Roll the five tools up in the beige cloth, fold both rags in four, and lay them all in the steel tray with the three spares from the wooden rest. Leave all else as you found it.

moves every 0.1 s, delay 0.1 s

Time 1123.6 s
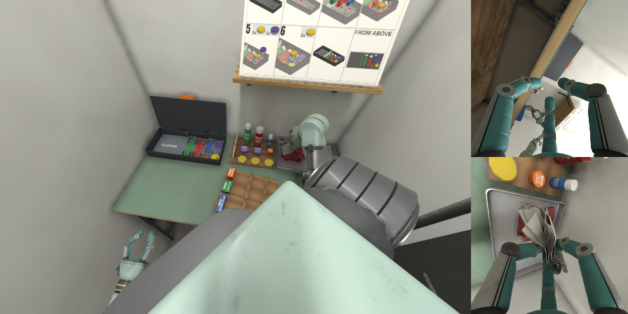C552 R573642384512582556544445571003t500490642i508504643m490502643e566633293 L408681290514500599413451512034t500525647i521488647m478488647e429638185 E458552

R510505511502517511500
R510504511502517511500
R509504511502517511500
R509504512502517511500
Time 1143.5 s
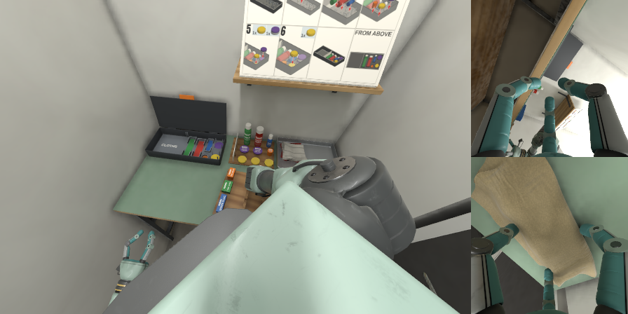C552 R588678303499600496596502529108t500438647i553531647m445530646e521624321 L409681290514500599413451512034t500525647i521488647m478488647e430638185 E458552

hold
Rm504502500
hold
Rm505502501
hold
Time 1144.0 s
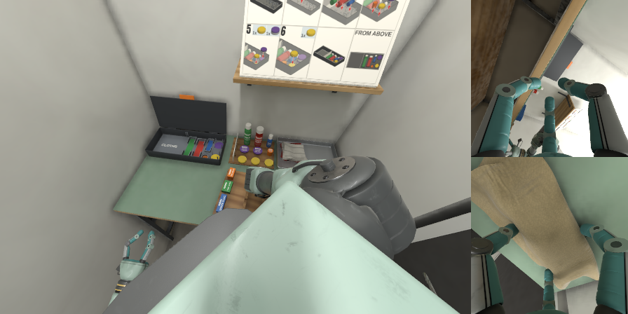C552 R588679303500600496596501529109t500438647i554531646m444531646e520625320 L409681290514500599413451512034t500525647i521488647m478488647e430638185 E458552

Rm505502501
Rt500496500i504503500m502504501
R501501500t500494500i505504500m500505501
Rt500493500i505504500
R501501499i502501500m500504501
R501501498
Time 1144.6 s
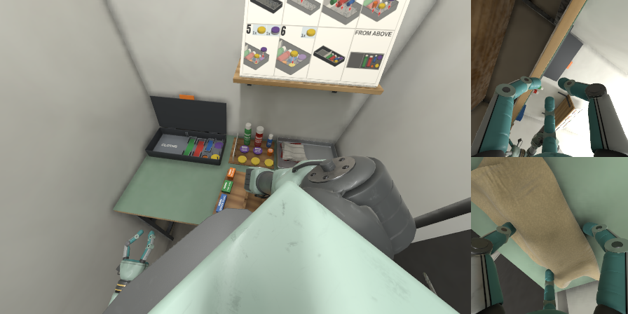C552 R588679303500600496596501529117t500433647i558534647m443533647e520625320 L409681290514500599413451512034t500525647i521488647m478488647e430638185 E458552

R500501497i499499500
hold
Rt500501500m500501501
Rt500502500m500501500
